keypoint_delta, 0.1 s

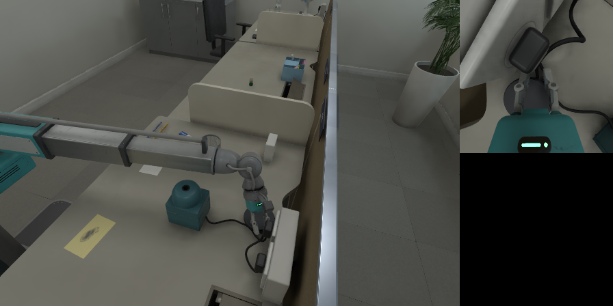R 112 657 402, 21 82 -53, -94 2 -35, 21. Camera 697, 2 67 75, 100 -3 0

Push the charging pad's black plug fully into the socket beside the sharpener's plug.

R503502491497507509497506509
